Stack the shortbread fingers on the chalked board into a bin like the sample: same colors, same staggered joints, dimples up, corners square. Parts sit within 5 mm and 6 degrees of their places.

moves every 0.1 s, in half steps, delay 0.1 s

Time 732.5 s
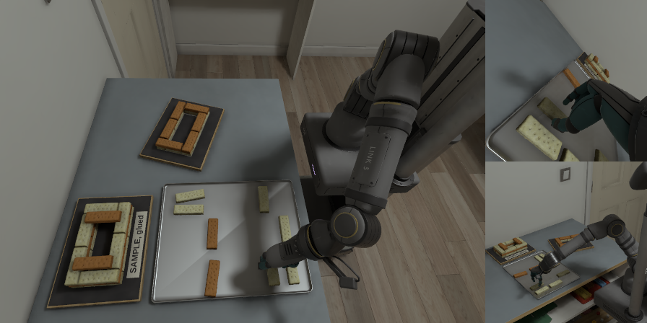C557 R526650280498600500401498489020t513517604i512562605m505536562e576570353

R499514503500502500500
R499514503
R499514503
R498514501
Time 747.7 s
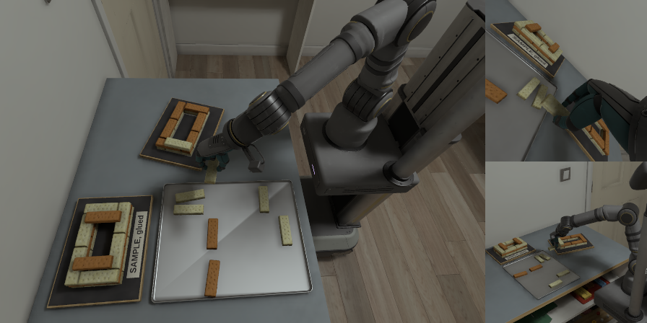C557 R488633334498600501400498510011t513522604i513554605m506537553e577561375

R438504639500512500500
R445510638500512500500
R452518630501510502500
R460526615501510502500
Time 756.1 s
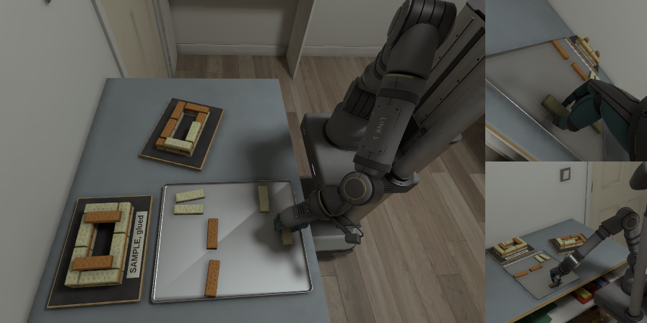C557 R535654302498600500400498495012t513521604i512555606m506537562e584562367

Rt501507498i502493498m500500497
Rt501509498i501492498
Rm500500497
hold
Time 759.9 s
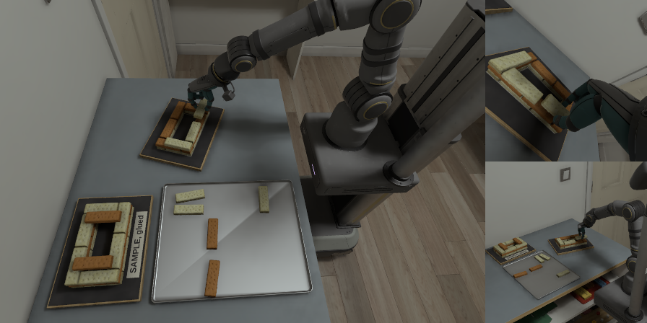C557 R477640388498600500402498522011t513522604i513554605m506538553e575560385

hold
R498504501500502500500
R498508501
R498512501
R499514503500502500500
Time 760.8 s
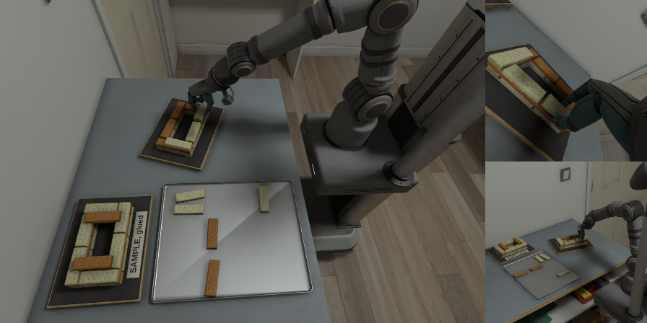C557 R477644388498600500403498523011t513522604i513554605m506538553e574561385

R499508498t500499500i500501500
Rt500499500
Rt500498500i500502500
Rt500498500i500502500
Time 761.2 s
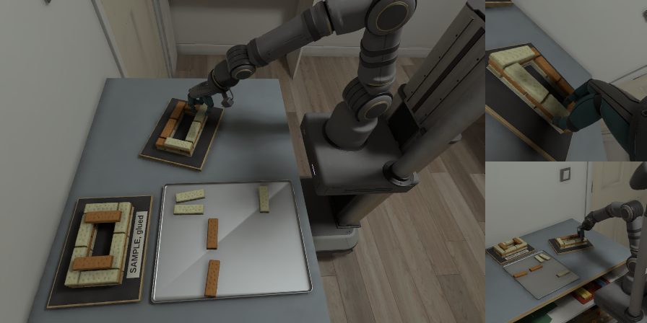C557 R477645388498600500403498523014t513521604i512556605m506538553e573561384

Rt500496500i500503500
Rt500498500i500504500m500499503
Rm500499506
Rm500498506
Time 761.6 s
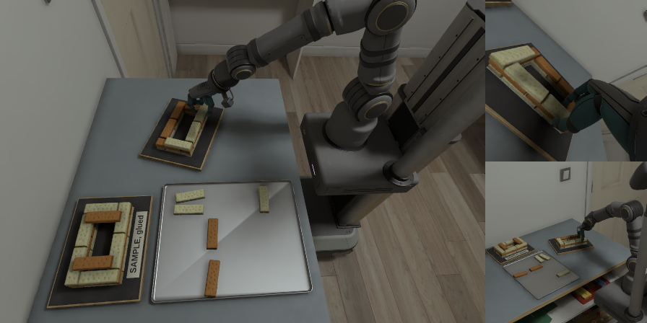C557 R477645388498600500403498523018t512518604i512560605m506537554e573561384

R498492501m500500505
R498476501500498500500m499500504
R498466496500492500500
R499462489500482500500
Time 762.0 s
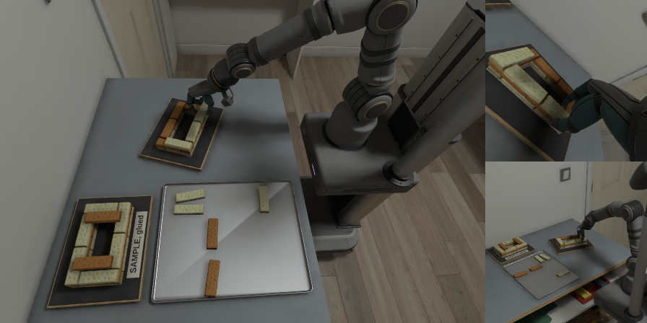C557 R477643388498600501403498523018t512518604i512561606m505536561e573561384

R499466483500470500500
R500470476500460500500
R498476472500454500500
R499480470498450501500
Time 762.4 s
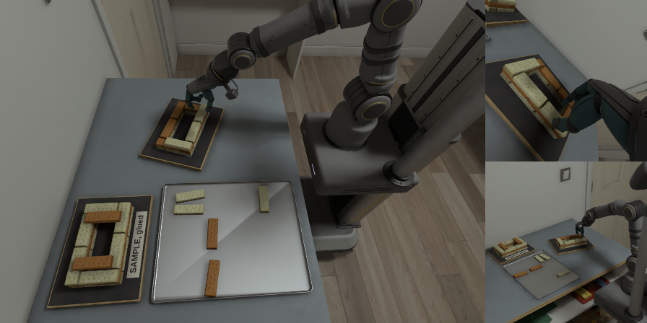C557 R477638385498600500400498507018t512518604i513561606m505536562e576560386

R498486468498448501500
R498488468498448501500
R498490466500448500500
R499492465500448500500
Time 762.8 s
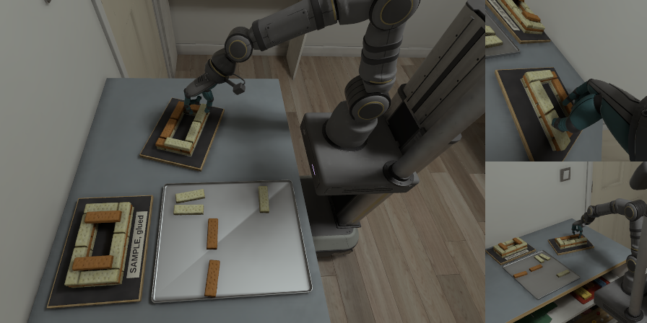C557 R477636380498600499402498479018t512518604i513561606m505536562e576560388

R499494465500448500500
R499496465500448500500
R499496463500448500500
R498496461498448501500
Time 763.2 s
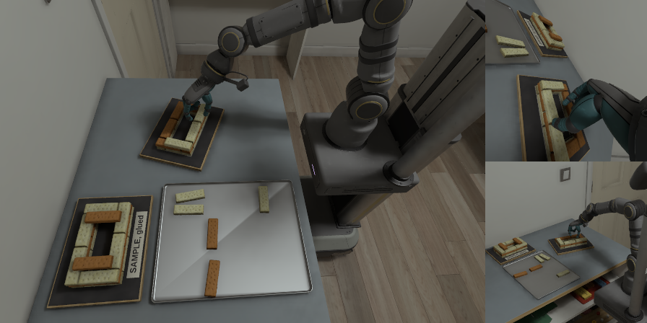C557 R477635374499600499412499452018t512518604i513561606m505536562e573561389

R499498461498448501500
R499498461498448501500
R499500459500448500500
R498502457500448500500
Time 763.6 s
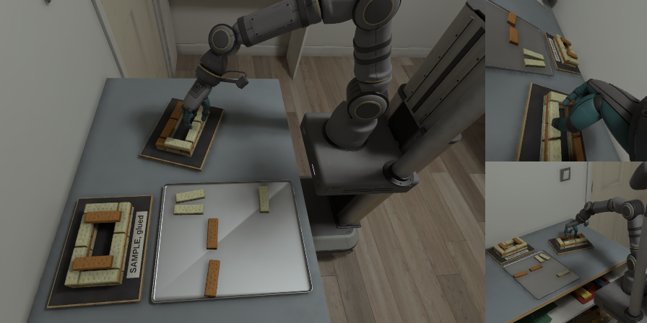C557 R477635367499600499429498429018t512518604i513561606m505536562e569563391

R499502454500450500500
R499504454500450500500
R500504452498450501500
R499506450498448501500
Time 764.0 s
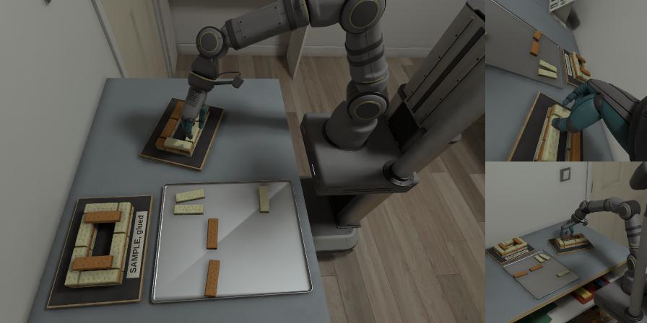C557 R477635360499600499452499412018t512518604i513561606m505536562e563565392

R499508445498448501500
R499510441500448500500
R499512436500450500500
R500514432500450500500
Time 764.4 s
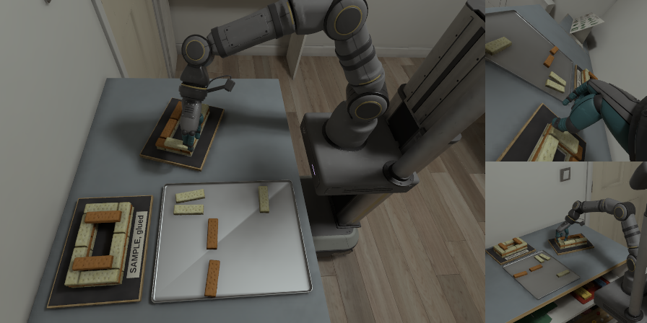C557 R477636351499600498479498402018t512518604i513561606m505536562e555570391

R501518425500450500500
R499526417500450500500
R499534408500452500500
R500544405500458500500
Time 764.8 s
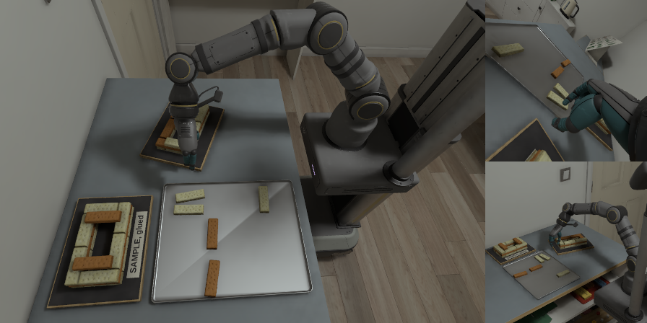C557 R477639339500600498506498400018t512518604i513561606m505536562e547577388

R499550417500468500500
R500552438500480500500
R500544462
R501526482498496501500
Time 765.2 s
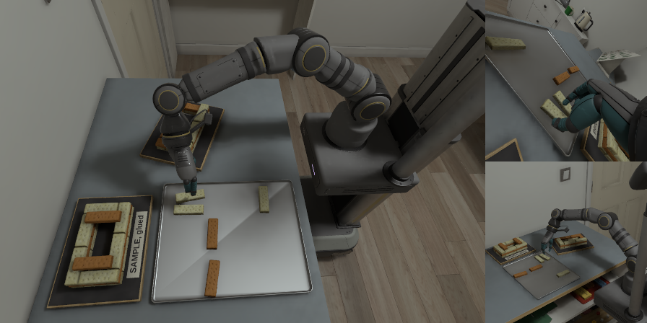C557 R477647326501600499524499403018t512518604i513561606m505536562e539587381

hold
hold
hold
R499500503
Rt500501500i500498500
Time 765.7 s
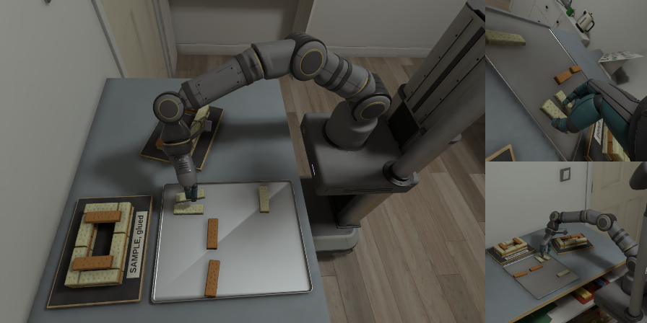C557 R477650325500600498525498403018t512518604i513561606m505536562e538589380

R501504502500502500500
R501508502500504500500
R502512504
R502514504500504500500
R501514502
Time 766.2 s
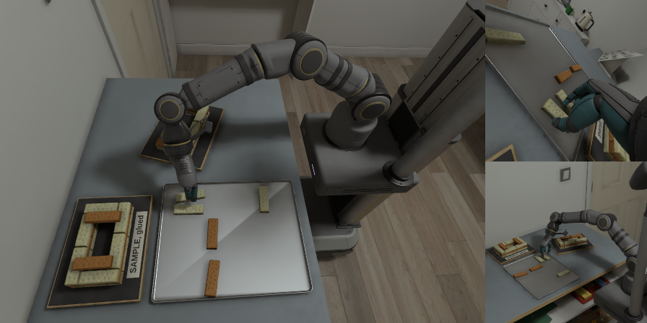C557 R477651325500600498523498403017t512519604i513560606m505536562e538589380

R500514500
R500512500
R501510502
hold
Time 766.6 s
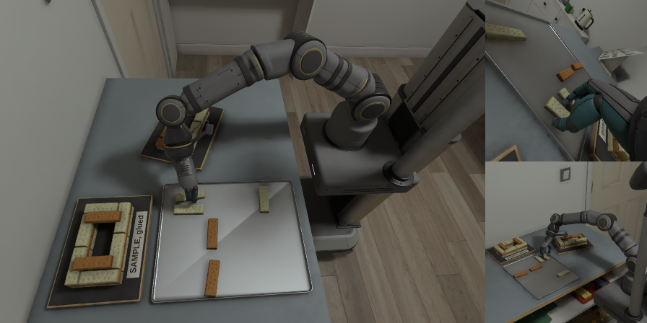C557 R477653325500600498522498402017t512519604i513560606m505536562e538589380

hold
hold
Rt500502500i500497500
Rt500505500i500494500
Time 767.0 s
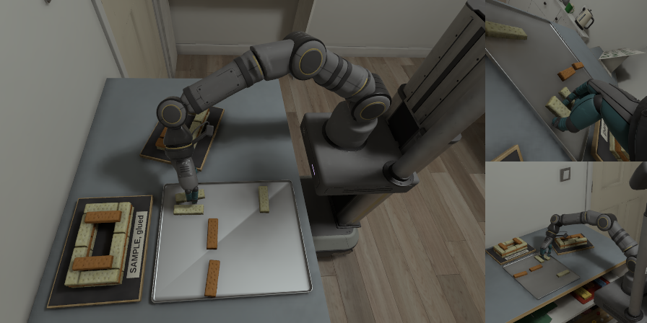C557 R477654325500600498522498402017t512519604i513560606m505536562e538589381

Ri500494500
Rt500504500i500494500
Rt500501500i500496499
Rt501506499i501493498m500500499
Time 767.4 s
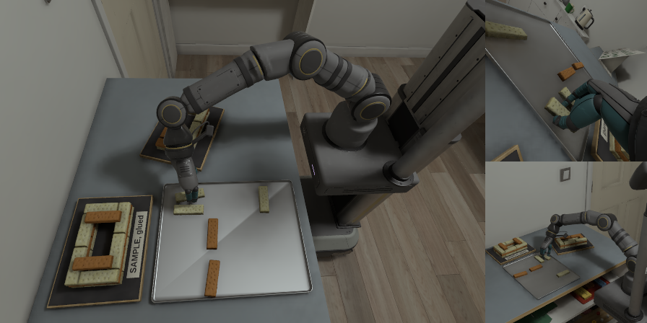C557 R477654325500600498522498402012t513522605i513556606m505536562e538589381

Rt501509498i502491497m501500497
Ri501492498
Rt501510498i501491498m500500497
Rm500500497
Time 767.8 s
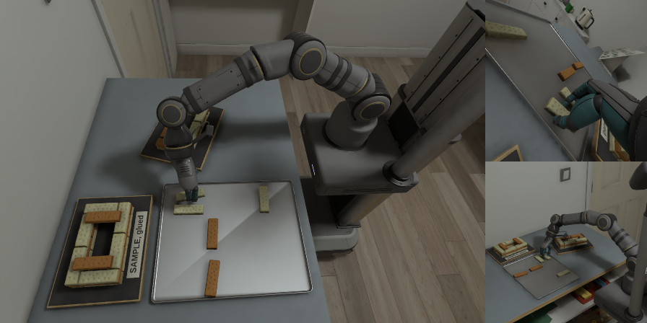C557 R477654325500600498522498402011t513522605i513554605m506536559e538589381

hold
Rm500500497
hold
R500498500
R500494500m500501498
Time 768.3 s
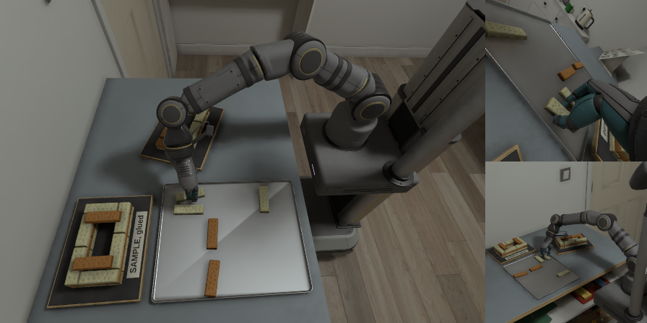C557 R477654325500600498522498402011t513522605i513554606m506536555e538589381

R500486500
R499478503
R499464512500502500500
R497448532500506500500
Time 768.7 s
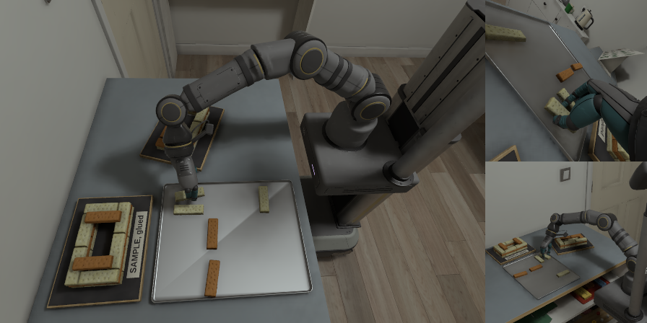C557 R477652325500600498522498402011t513522605i513554606m506537553e538589380

R494436558500510500500e523464520
R488432589500516500500
R486436612500522500500
R482446629500526500500
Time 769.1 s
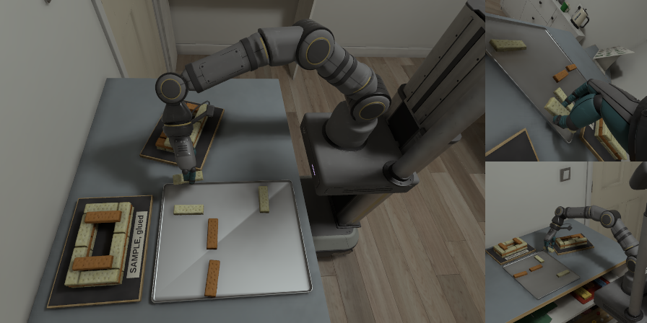C557 R476643334500600498516498401011t513522605i513554606m506537553e541584383

R484454637499526498500
R483464640499526498500
R482472643500528500500
R484480642500528500500
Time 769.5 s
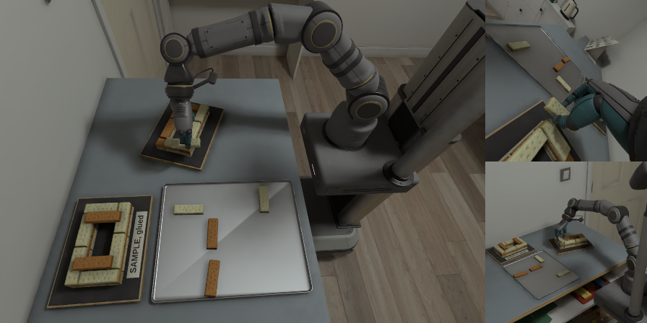C557 R473635356500600498502498400011t513522605i513554606m506537553e546578392

R483488644502528499500
R483496644502528499500
R484506637500526500500
R485518626500524500500
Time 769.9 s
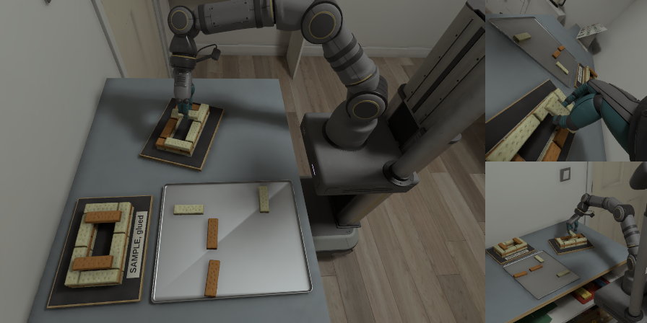C557 R470634378500600498486498401011t513522605i513554606m506537553e548577399

R489528604500520500500
R490538575500514500500
R494536545
R497524521502504499500
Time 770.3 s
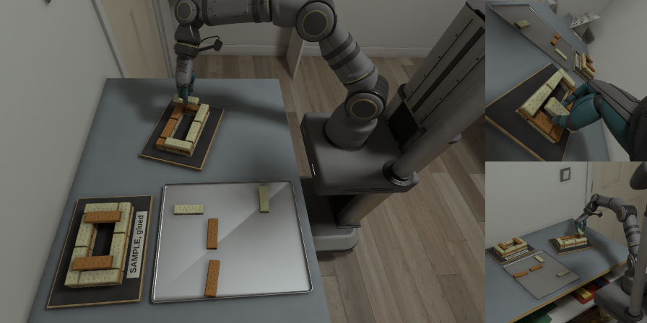C557 R468638394500600498476498403011t513522605i513554606m506537553e547580405

R500512509
hold
hold
hold
R500502500
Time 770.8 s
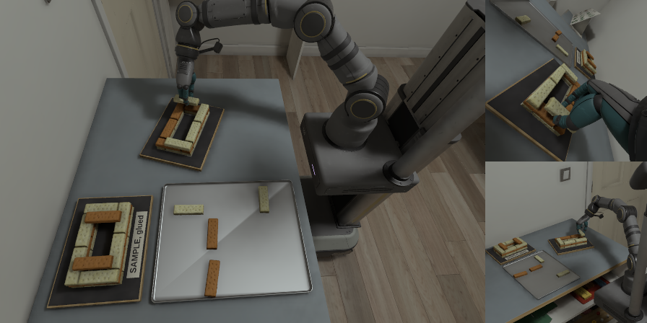C557 R468641396500600499474499403011t513522605i513554606m506537553e547581406

R501506502
R501510502
R499512503498498501500
R501514502
R503514501
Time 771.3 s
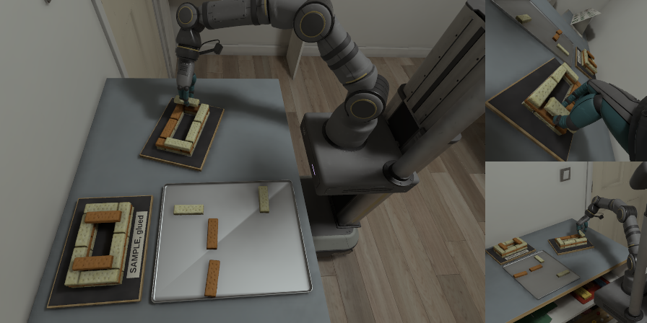C557 R468642396500600498475499403011t513522605i513554606m506537553e546581407

R504514500
R504512500t500505499i501495499
R504510500t500501500i500499500
R502506499t500499500i500501500
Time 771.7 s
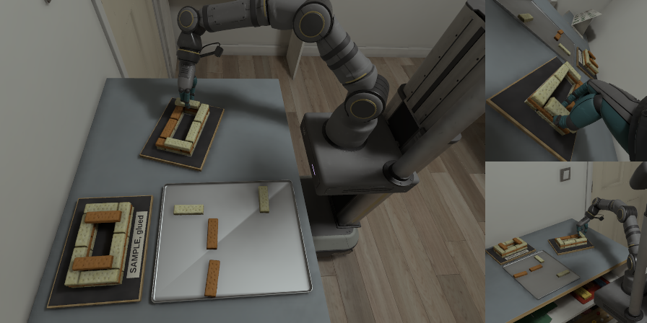C557 R468644396500600498475498403011t513522605i513555606m506537553e546582407

Rt500498500i500501500
Rt500498500i500502500
R500500500t500497500i500503500
Rt500495500i500506500m500499503
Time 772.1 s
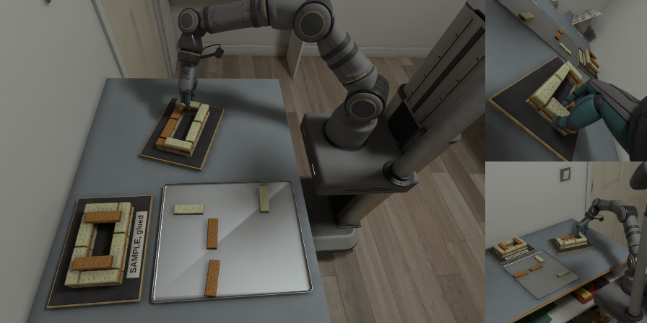C557 R469645396499600498475498403014t513520605i513556606m506537553e547582407

Rt500497499i500505499m500500505
Ri500503499m500500505
R500498500m500500505
R500486500t500501500m500500504
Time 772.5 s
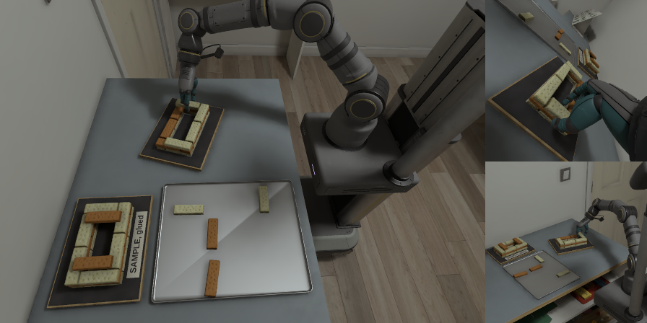C557 R469645396500600498475498403020t512517604i513562605m506537558e547582407

R501472497i500499500
R502454479500498500500m500500502
R502444457500496500500
R506446422500492500500
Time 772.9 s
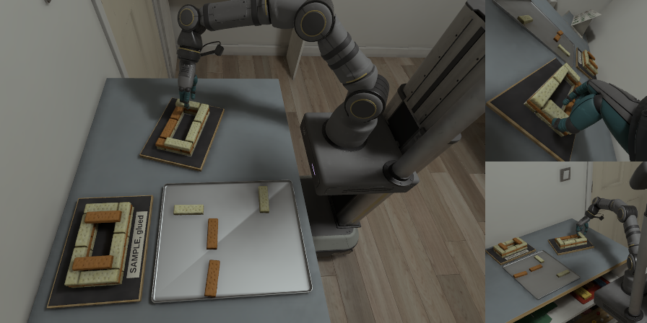C557 R469642396500600498475498403019t513517604i513561605m506537562e547581407

R508456393500488500500
R511470372500486500500
R512482363500484500500
R513494360500486500500
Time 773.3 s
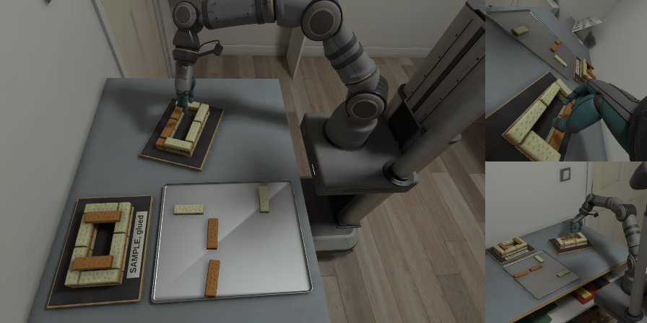C557 R470634381500600498481498402019t513518604i513561605m506537562e549577401

R512500358500486500500
R512508358500486500500
R510514359500484500500
R511520361500484500500
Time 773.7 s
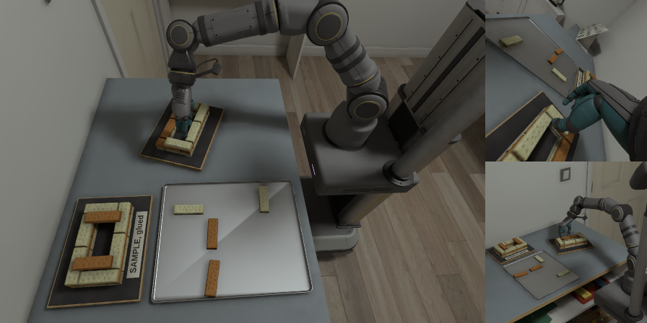C557 R472634358500600499489499401019t513518604i513561605m506537562e548576394

R511524361500486500500
R512530363498486501500
R511538365498486501500
R510546379498486501500
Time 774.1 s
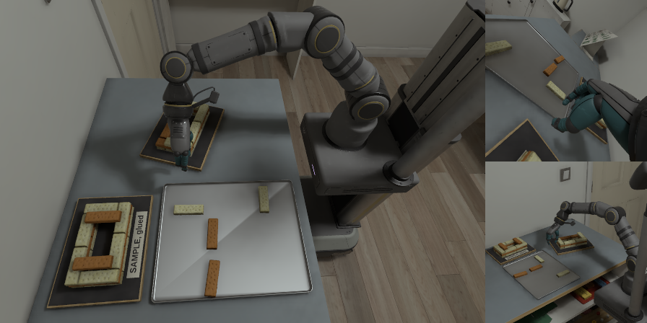C557 R473638336500600499497499400019t513518604i513561605m506537562e545579386

R509552395500488500500
R509552423
R505548449
R504534474498498501500
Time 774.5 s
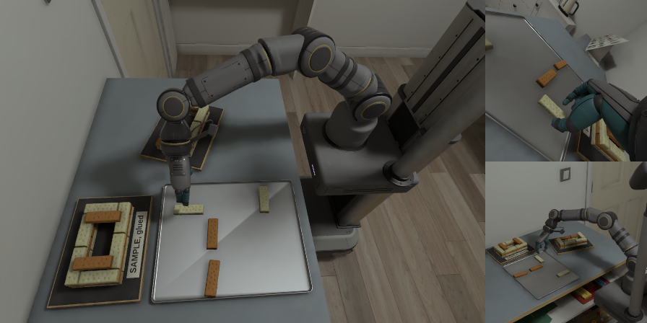C557 R475645318500600499504499400019t513518604i513561605m506537562e540586378

hold
R501508497
hold
hold
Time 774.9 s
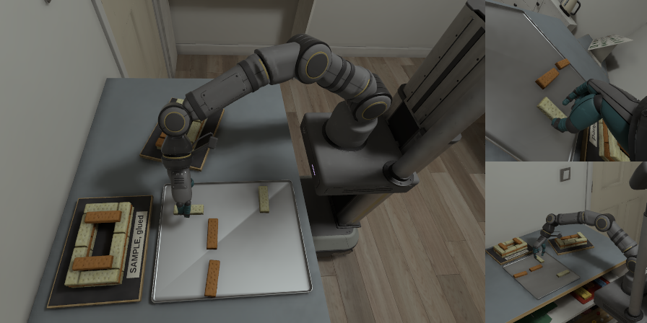C557 R475650315500600498505498400019t513518604i513561605m506537562e539588376

hold
R498500501
R499504503500502500500
R499510503
R501512502
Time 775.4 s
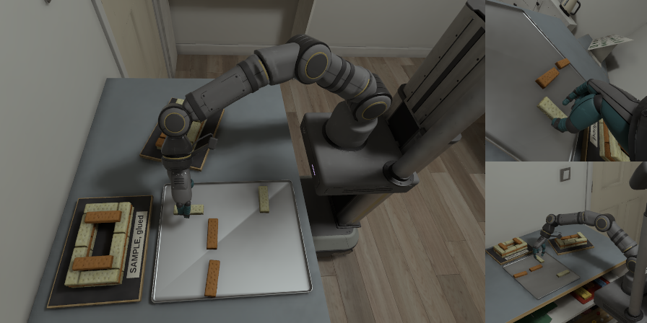C557 R475650314500600498505498400019t513518604i513561605m506537562e539588376

R501514502500502500500
R501514502e501500493
R501514502
R501510502
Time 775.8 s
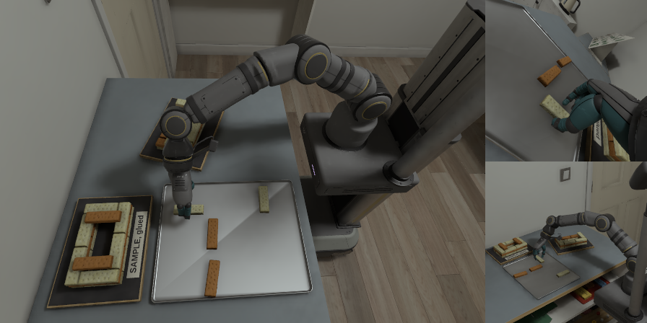C557 R475653315500600498504498400019t513518604i513561605m506537562e539588376

R500506500
hold
hold
hold
Rt500504500i500496500
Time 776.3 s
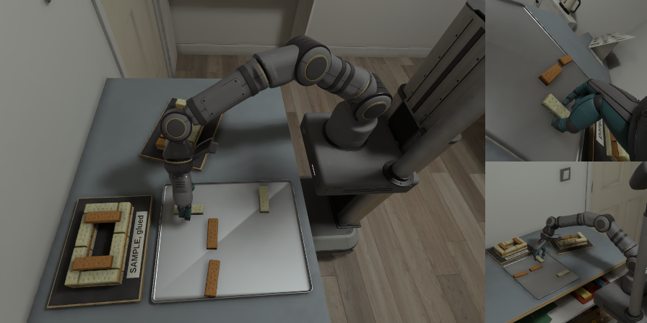C557 R475654314500600498503498400019t513518604i513561605m506537562e539588375

hold
Rt500504500i500496500
Rt500504500i500496500
Ri500496500
Rt500499500i500499500
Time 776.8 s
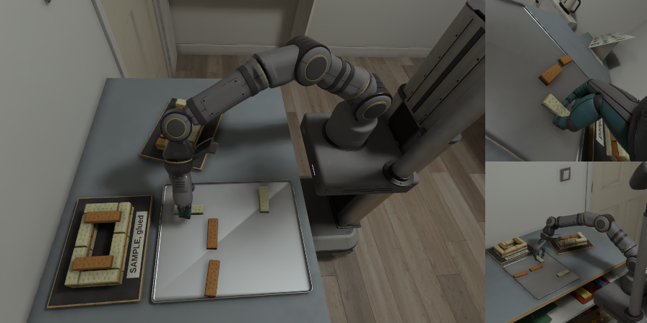C557 R475654314500600498503498400012t513522604i513557605m506537562e539588375

Rt500503499i500496499m500500499
Rt501508498i501493498m500500497
hold
Rt501508498i501493498m500500497
Rm500500497
hold
Rm500500497
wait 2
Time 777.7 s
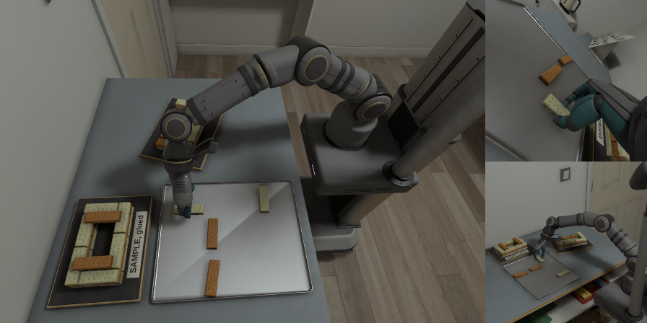C557 R475654314500600498503498400010t513523604i513555605m506537556e539588375

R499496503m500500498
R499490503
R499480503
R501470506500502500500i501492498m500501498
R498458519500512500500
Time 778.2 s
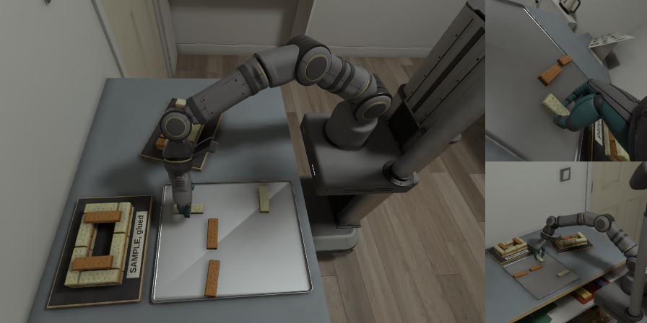C557 R475653315500600498503498400010t513523604i513555605m506537554e539588375

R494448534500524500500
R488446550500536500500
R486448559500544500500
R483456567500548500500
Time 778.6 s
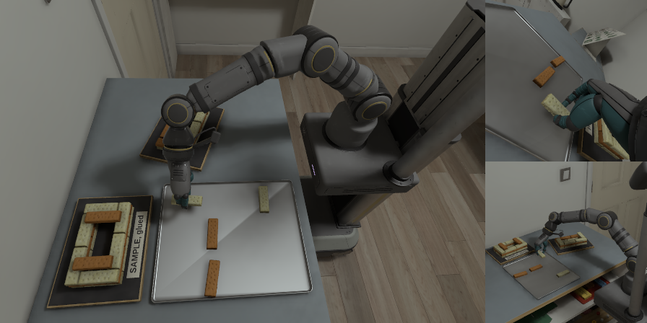C557 R474646319500600498493498400011t513523604i513555605m506538552e543583378

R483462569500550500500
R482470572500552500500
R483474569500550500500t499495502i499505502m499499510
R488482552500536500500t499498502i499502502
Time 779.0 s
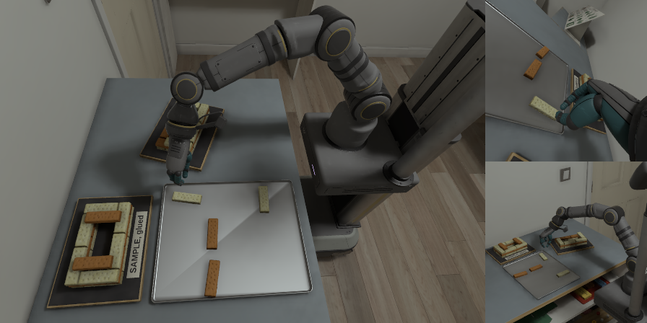C557 R472640329499600498467498406000t514530602i514548603m506538552e549575382

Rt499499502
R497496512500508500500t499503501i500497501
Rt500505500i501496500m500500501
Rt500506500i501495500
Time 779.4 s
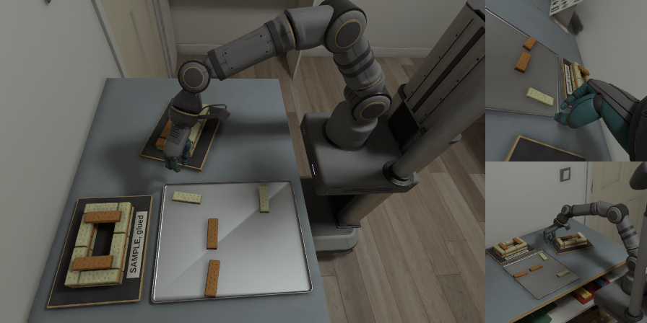C557 R470637335499600498452498412003t513528605i513550605m505537562e553572383

Rt500502500
R500488500t500492500i499508500
R502476499500498500500t500486500i499515500
R502474490500490500500t500487500
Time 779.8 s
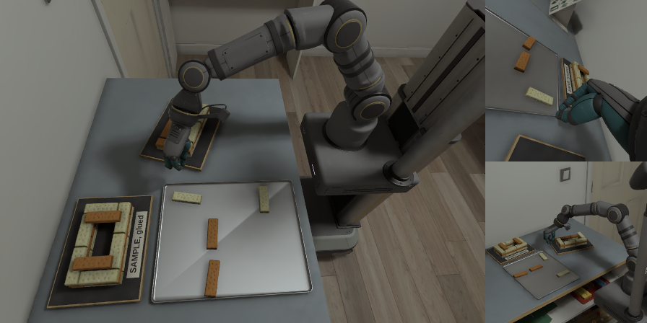C557 R470637336499600498452498412000t513530605i514547606m505536562e553572383

R505486478500480500500
R509512463500468500500
R511536453500460500500
R512554450500456500500
